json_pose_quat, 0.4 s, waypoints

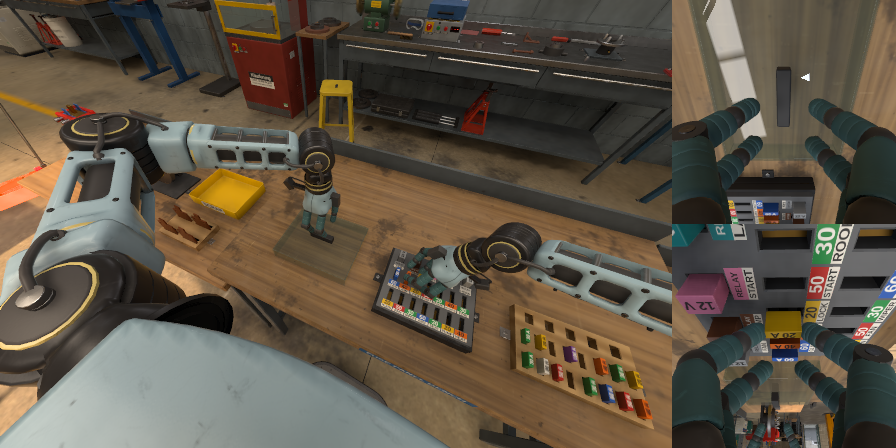R 419 -24 74, -3 45 -89, -100 -6 0, 25, tips 18 -21 131, 19 21 131, -19 17 130, -19 -18 130. L 424 241 113, 0 0 -100, 100 6 0, 38, tips 19 27 131, 19 -27 131, -19 -27 131, -19 27 131. Base. Camera 120 36 584, 54 29 -79, 47 -88 0
{"right": {"position": [0.419, -0.024, 0.074], "rotation": [0.159, -0.709, 0.665, 0.171], "gripper": 0.025, "thumb": [0.018, -0.021, 0.131], "index": [0.019, 0.021, 0.131], "middle": [-0.019, 0.017, 0.130], "ring": [-0.019, -0.018, 0.130]}, "left": {"position": [0.424, 0.241, 0.113], "rotation": [0.002, 0.685, 0.729, 0.000], "gripper": 0.038, "thumb": [0.019, 0.027, 0.131], "index": [0.019, -0.027, 0.131], "middle": [-0.019, -0.027, 0.131], "ring": [-0.019, 0.027, 0.131]}, "base": [0.000, 0.000, 0.000]}

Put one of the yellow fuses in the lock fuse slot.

{"right": {"position": [0.419, -0.024, 0.069], "rotation": [0.159, -0.709, 0.665, 0.170], "gripper": 0.035, "thumb": [0.018, -0.026, 0.131], "index": [0.019, 0.025, 0.131], "middle": [-0.019, 0.023, 0.131], "ring": [-0.019, -0.023, 0.131]}, "left": {"rotation": [0.002, 0.685, 0.729, 0.001], "thumb": [0.019, 0.027, 0.130]}}
